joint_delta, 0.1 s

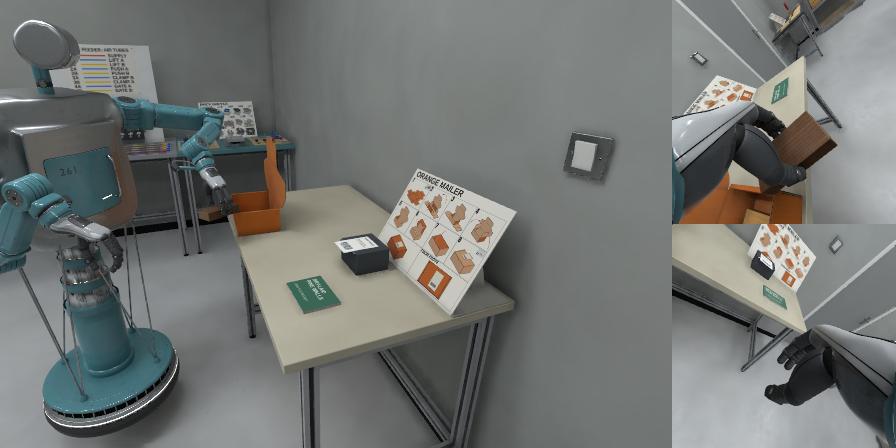R joints 15 5 0 133 -164 99 173, 444 -201 914, 8 3 -100, 95 30 8, 38, tips 15 20 125, 21 73 125, 4 73 125. L joints 77 67 -90 133 34 -58 64, 446 214 914, 8 -3 -100, -95 29 -9, 54, tips 16 -12 124, 22 -81 125, 4 -82 125. Torso joints 299. Base. Camera 1259 -711 1366, -36 85 -40, 92 39 1

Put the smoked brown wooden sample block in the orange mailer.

R500500500500500500500501t500500500i500500500m500501501 L514591492479596610348485t502473495i499516498m500511498 B500500500
